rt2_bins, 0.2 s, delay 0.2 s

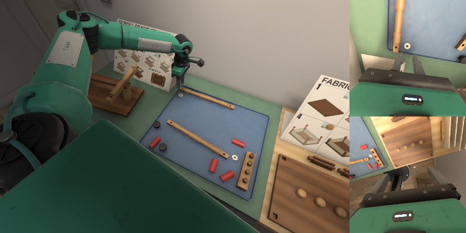R 462 -320 387, 0 0 -100, 0 -100 0, 110. L 643 401 93, -1 1 -100, -99 -16 0, 29. Base. Head 37 53. Camera 116 44 652, 48 36 -80, 60 -80 0

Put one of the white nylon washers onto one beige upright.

0 128 128 128 128 128 128 0 128 128 123 128 128 129 187 128 128 128 128 128
